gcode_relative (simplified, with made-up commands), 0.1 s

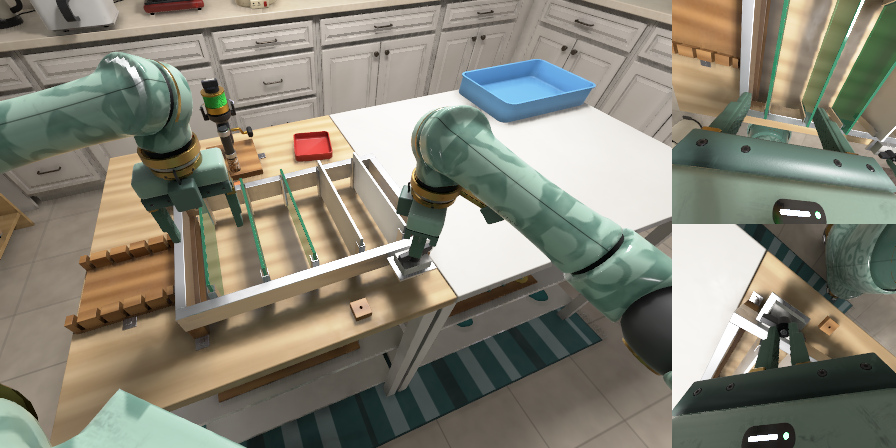R 484 -15 124, 0 0 -100, -100 4 0, 15. L 368 309 182, 0 1 -100, 64 -77 -1, 86. Base. Camera 133 5 542, 63 23 -74, 33 -94 -1

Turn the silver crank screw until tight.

T1 G91 G1 X0.0 Y0.0 Z0.0 A0.0 B0.0 C0.0 S0.9
